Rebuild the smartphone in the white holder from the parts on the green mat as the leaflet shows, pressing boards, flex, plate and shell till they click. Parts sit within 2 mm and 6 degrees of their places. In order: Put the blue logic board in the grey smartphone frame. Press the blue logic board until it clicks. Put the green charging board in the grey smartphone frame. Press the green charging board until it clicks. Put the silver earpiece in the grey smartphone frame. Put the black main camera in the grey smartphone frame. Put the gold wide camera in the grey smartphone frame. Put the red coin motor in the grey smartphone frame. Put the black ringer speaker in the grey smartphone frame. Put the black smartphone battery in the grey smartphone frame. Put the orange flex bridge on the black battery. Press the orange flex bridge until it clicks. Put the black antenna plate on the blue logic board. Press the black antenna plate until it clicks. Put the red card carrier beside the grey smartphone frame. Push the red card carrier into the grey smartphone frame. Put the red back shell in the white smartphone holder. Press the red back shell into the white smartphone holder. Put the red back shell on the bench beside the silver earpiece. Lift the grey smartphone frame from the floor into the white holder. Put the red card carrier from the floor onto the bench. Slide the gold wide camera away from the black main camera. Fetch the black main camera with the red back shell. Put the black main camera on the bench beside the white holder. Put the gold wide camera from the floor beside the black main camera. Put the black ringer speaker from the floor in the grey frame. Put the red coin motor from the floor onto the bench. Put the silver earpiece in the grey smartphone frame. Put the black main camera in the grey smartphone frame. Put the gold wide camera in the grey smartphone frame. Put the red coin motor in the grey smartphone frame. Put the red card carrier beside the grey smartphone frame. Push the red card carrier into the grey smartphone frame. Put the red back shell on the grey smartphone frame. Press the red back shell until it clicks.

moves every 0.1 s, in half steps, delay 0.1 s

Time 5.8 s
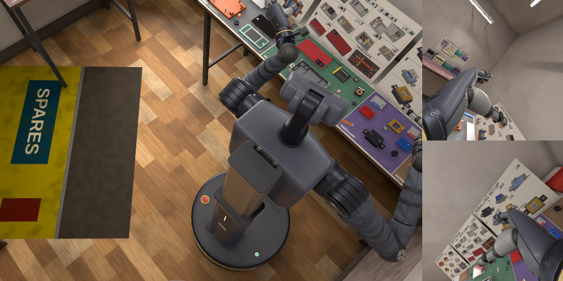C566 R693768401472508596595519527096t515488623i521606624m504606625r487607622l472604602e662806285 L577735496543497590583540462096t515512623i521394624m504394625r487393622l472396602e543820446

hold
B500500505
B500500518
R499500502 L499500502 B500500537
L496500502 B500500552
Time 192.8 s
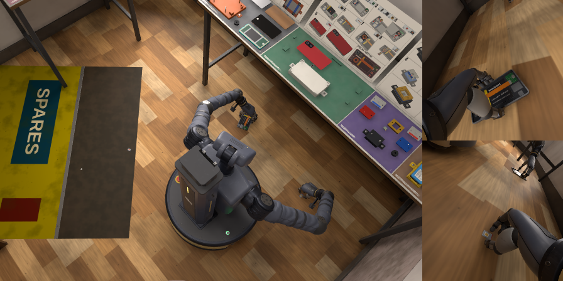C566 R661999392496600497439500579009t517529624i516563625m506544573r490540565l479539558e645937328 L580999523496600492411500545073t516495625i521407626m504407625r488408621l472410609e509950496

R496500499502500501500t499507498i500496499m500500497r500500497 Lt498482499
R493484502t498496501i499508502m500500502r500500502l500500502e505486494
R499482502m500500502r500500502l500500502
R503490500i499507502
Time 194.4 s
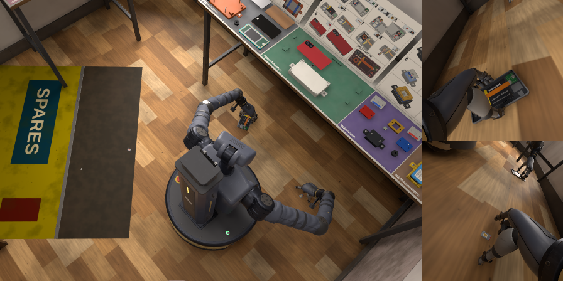C566 R661999392496600497439500579070t515489623i515605624m507544575r490540566l479539559e646935326 L580999523496600492411500545073t515495625i521407626m504407625r488408621l472410609e509950496

Rt500507501i500493501
Rt500515501i500483499
Rt500515499i500484496
Rt500513493i500485488
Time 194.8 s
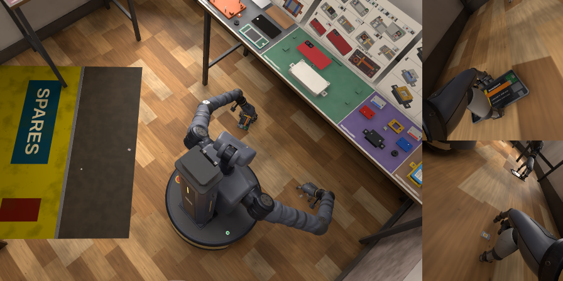C566 R661999392496600497439500579054t515499624i515592624m507544575r490540566l479539559e646935326 L580999523496600492411500545073t515495625i521407626m504407625r488408621l472410609e509950496

Rt501513486i501488485
Rt501510485i501489488
Rt501511489i501490494
Rt501512495i501491499
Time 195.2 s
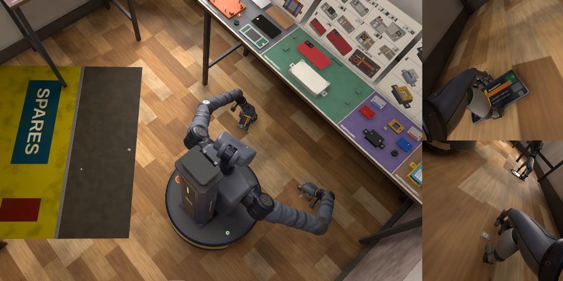C566 R661999392496600497439500579030t516515610i516575608m507544575r490540566l479539559e646935326 L580999523496600492411500545073t515495625i521407626m504407625r488408621l472410609e509950496

Ri501495500 Lt497482499i500505500m501508500r500505501
Rt501508499i501495500
Rt500500499i501496499m500500499r500500499
Rt500495500i500498500m499500500r499500500 Lr500503500
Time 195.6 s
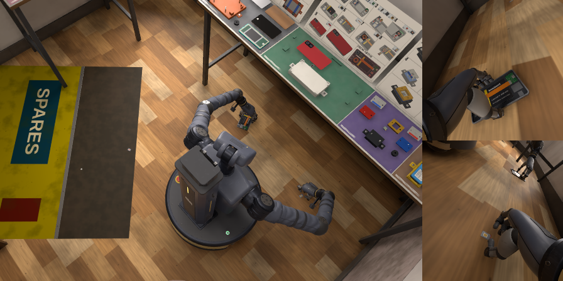C566 R661999392496600497439500579014t517527606i518567608m507544575r490540566l479539559e646935326 L580999523496600492411500545073t515495625i521407626m504407625r487408622l472410609e509950496

Rt500500501
Rt500503500
hold
Rt501505498i501494498m501500499r501500499
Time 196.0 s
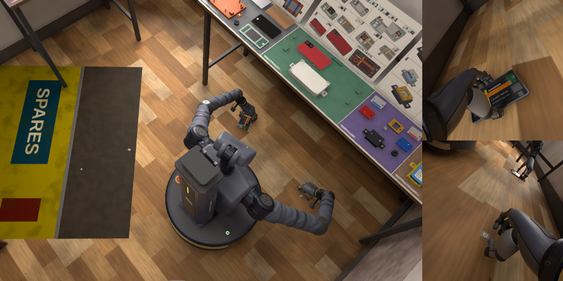C566 R661999392496600497439500579013t517526607i518566608m506543574r489540566l479539559e646935326 L580999523496600493411500545073t514495624i521407626m504407625r487407622l472410609e509950496

Rt501511496i502488495m501500497r501500497l501500498
Rt500501500i500499500m501500500r501500500l501500500
Ri499505502m500500501r500500501l500500501
Rt500495502
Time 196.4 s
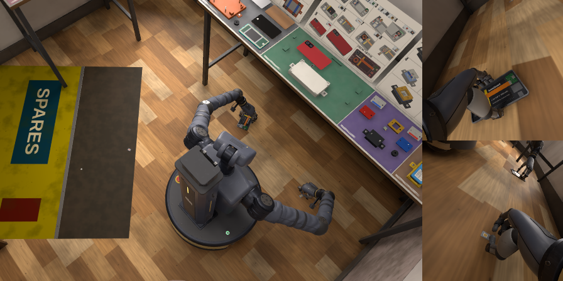C566 R661999392496600497439500579004t518532605i518560606m507543573r491540565l479539559e646935326 L580999523496600493411500545073t514495624i521407626m504407625r487407622l472410609e509950496

Rt500497501 Lt500482499m501509500r500504500
hold
hold
hold
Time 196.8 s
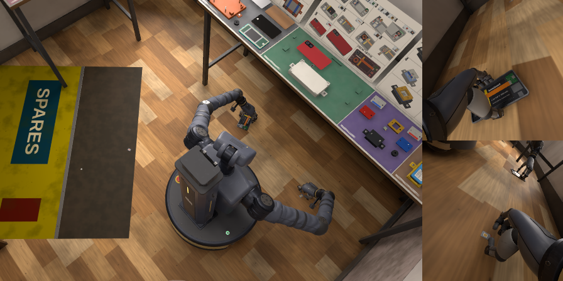C566 R661999392496600497439500579011t517528606i518565607m506543574r490540566l479539560e646935326 L580999523496600493411500545073t514495624i521407626m504407625r487407622l472410609e509950496

R500516500500498500500
R498530499
R497534500500498500500
R500526500
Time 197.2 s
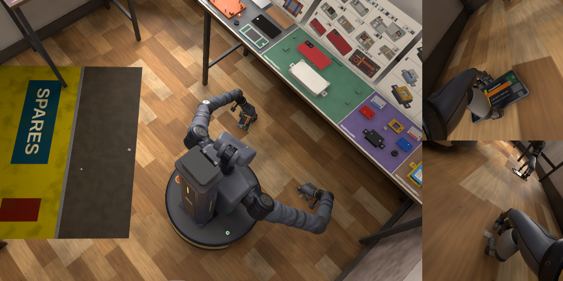C566 R661999392496600497438500579011t517528606i518565607m506543574r490540566l479539560e645937328 L581999523496600493411500545073t514495624i521407626m504407625r487407622l472410609e509950496

R498514499
hold
R500500500
hold
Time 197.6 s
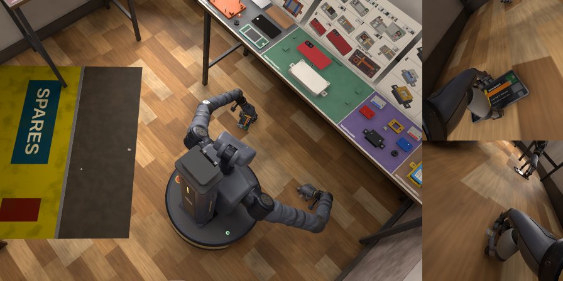C566 R661999392496600497438500578011t517528606i518565607m506543574r490540566l479539560e645940330 L581999523496600493411500545073t514495624i521407626m504407625r487407622l472410609e509950496

hold
R500502500
R500504500i500501500 Lt501482499m500509500
Ri500501501
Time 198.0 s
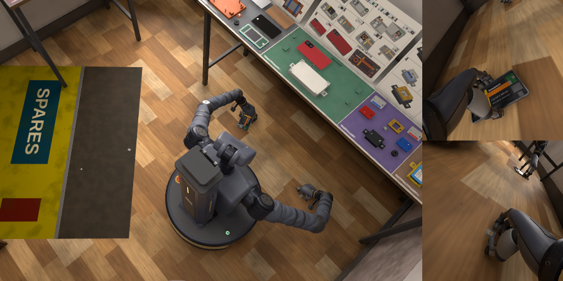C566 R661999392496600497438500578011t517528606i518565607m506543574r490540566l479539560e645940330 L581999523496600493411500545073t514495624i521407626m504407625r487407622l472410609e509950496

hold
hold
Rt500502501i500499501
Rt500505501i500496501
Rt500505500
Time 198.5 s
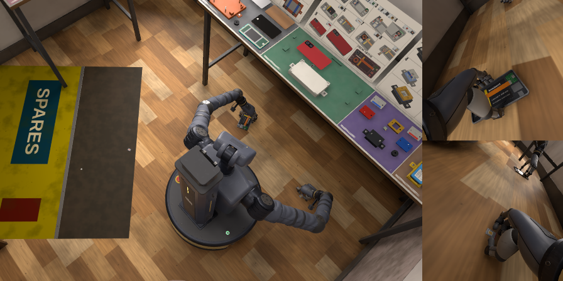C566 R661999392496600497438500578011t518528606i518565607m506543574r490540566l479539560e645940330 L580999523496600492411500545073t515495624i521407626m504407625r487407622l472410609e509950496

R500506500i500495500
Ri501495500
Rt500502500
Rt500499500i500500501
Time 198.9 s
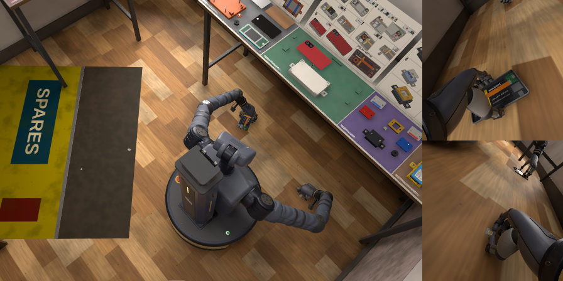C566 R661999392496600497438500578004t518533606i518561607m506543574r490540566l479539560e645940330 L580999523496600492411500545073t516495624i521407626m504407625r487407622l472410609e509950496

Ri500499499m500500499r500500499l500500499
Rt500499499m500500497r500500497l501500497
Rt500501499i500497499
Rm500500497r500500497
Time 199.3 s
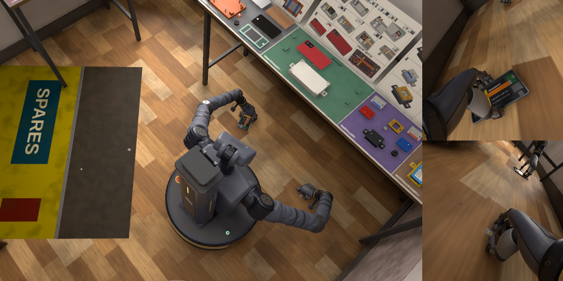C566 R661999392496600497438500578004t518533606i518560607m507544573r490540565l479539559e645940330 L580999523496600492411500545073t516495624i521407626m504407625r487407622l472410609e509950496

Rm500500498r500501498l500501498
Rm500500498
Lt498482499r501505500
hold
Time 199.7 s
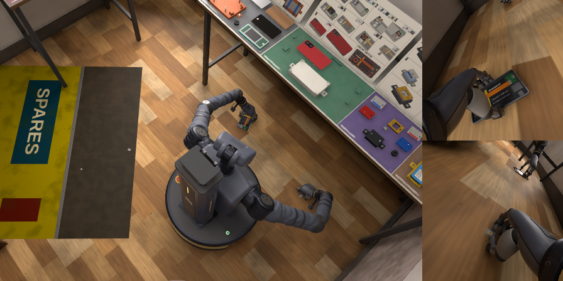C566 R661999392496600497438500578004t518533606i518560607m507544569r490541562l479540556e644940330 L580999523496600492411500545073t516495624i521407626m504407625r487407622l472410609e509950496

hold
R500496497 L500492500
R500488497 L500484500
R500482500 L500480500
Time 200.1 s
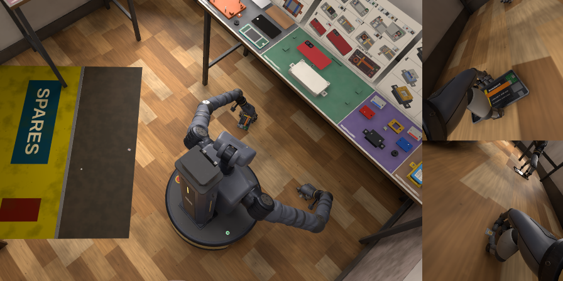C566 R661999392496600497438500578003t518533606i518559607m507543569r490541562l479540556e645940330 L580999523496600492411500545073t515495624i521407626m504407625r488408622l472410609e509950496

R501480498t500501500 L500478500
R500480500 L500478500t501482499i500507501m500507500r500502500l500501500
R500482500 L500482500t501513500i500502499m500498500r499500500l500501500
R500488500 Lt501516501l500499500
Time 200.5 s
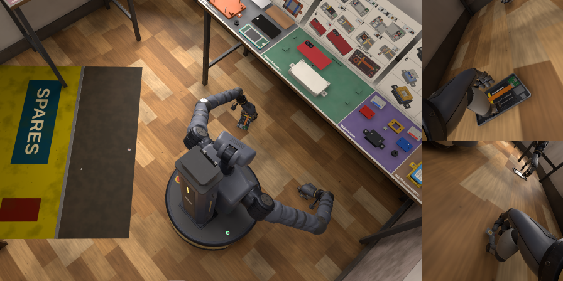C566 R661999392496600497438500578003t518533606i518559607m507543569r490541562l479540556e645937327 L581999523496600493411500545049t514478624i521412626m504415625r488412622l473411609e506948498

L500498500
hold
hold
Lt500502500i501498500
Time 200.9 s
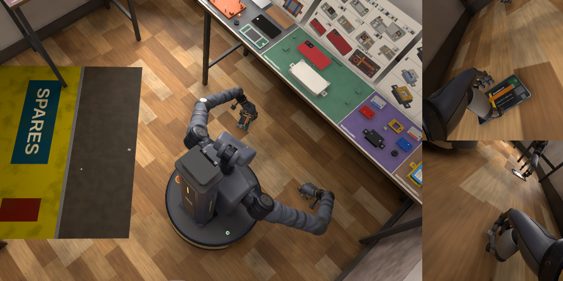C566 R661999392496600497438500578003t518533606i518559607m507543569r490541562l479540556e646936327 L580999523496600492411500545066t515493625i521413625m504413625r487412622l473411609e505948498

Lt500506500i501493501m500496500r500511498l500502501
Lt500512500i502488501m501489501r501532487l503524500
Lt501512500i502489500m502484500r502545463l507547483
Lt500512498i502490498m502486499r503534450l506545458
Li501494498m501492499r502514461l501523453
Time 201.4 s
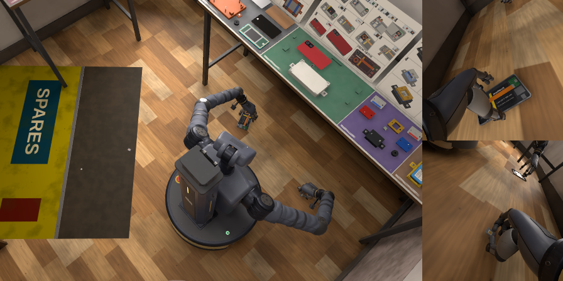C566 R661999392496600497438500578003t518533606i518559607m507543569r490541562l479540556e646936327 L580999523496600492411500545089t515505625i523400626m505402626r488446606l478439608e505948498

Lr501502482l501502470
Ll501498492
Lt500501500r500500498l500499497
L500506500503498500500t500495501i500503500m500501500
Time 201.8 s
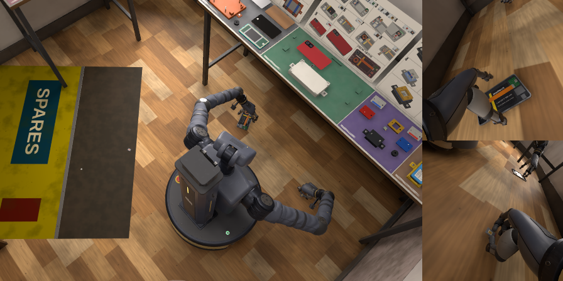C566 R661999392496600497438500578003t518533606i518559607m507543569r490541562l479540556e646936327 L580999523496600492411500545096t515512623i524396625m506394625r490460567l478462562e505948498

L497522500508492494500t500490503m500503501l501500498
L497532500511490494500t500496501i501500500m500502500l501500499
L497532500507494495500t500496501i500496499
L500522500t500491501i500499500m500504500r500500498l500499498
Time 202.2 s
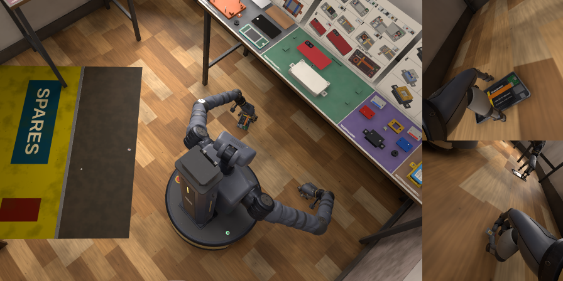C566 R661999392496600497438500578003t518533606i518559607m507543569r490541562l479540556e646936327 L580999523499600497409500541091t515505625i523402627m506396626r490460566l479461560e502950497

Lt500502499i500497499m500502500r500500501l500499500
Lt500501500i500499500r500500501
Lt500497501i500502501m500505501r500499499l500500499
Lt500492502i500504501m500506501r500500497l500500497
